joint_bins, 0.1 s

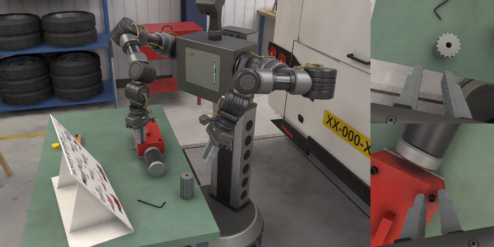R joints 116 -9 -125 86 -52 28 -94, 523 24 930, 0 0 -100, 98 19 0, 17. L joints 119 67 -110 116 -68 5 -70, 523 394 1006, 36 -21 -91, -50 -87 0, 27. Torso joints 689. Base. Camera 1262 1070 1633, -62 -65 -45, -72 69 -1

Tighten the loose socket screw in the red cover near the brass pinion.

127 128 130 127 125 128 84 40 128 128 128 128 128 128 128 62 128 128 128 128
